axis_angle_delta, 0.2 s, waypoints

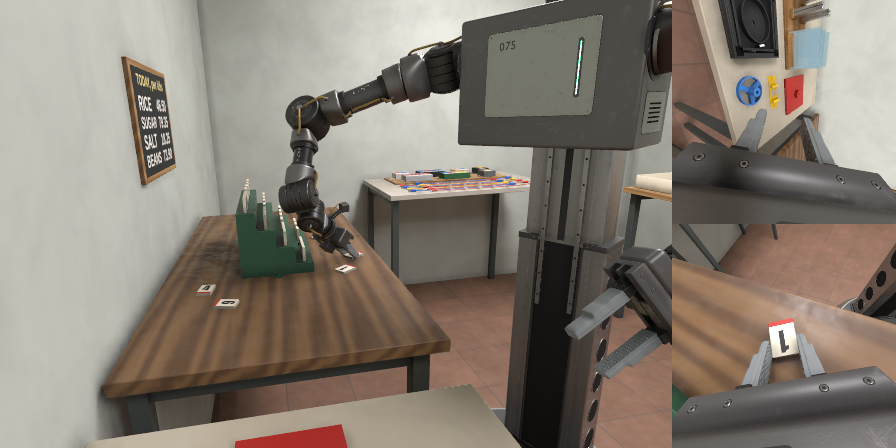R 213 -485 19, -70 -8 -71, -11 99 0, 35. L 492 265 150, 72 -39 -57, 34 -50 79, 47. Base. Camera 983 407 419, -61 -75 -25, -77 64 -4

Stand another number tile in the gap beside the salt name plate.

right position: -0.1 0.1 1.8; rotation: -0.23 -0.97 -0.02 0.5; gripper: 2.7
left position: 0.0 0.0 0.0
base: 0.0 0.0 0.0
